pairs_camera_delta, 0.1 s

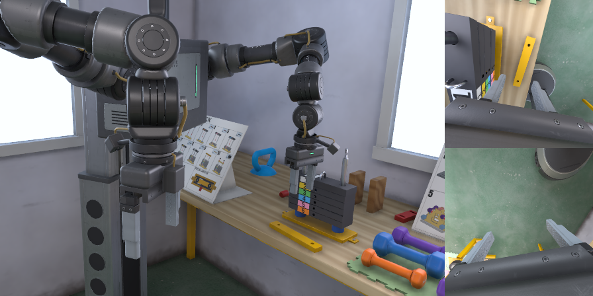R -107 133 645, -3 97 25, 36 -22 91, 110. L 227 113 1172, -4 97 25, -80 12 -59, 55. Base. Camera 1308, 3 -97 -25

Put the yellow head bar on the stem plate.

R: position x=+0 y=+0 z=+0 | L: position x=-7 y=+40 z=+5 rotation rx=+0.0 ry=+1.0 rz=+0.3 grip=-1 | base forward=+0 left=+0 turn_left=+0.0
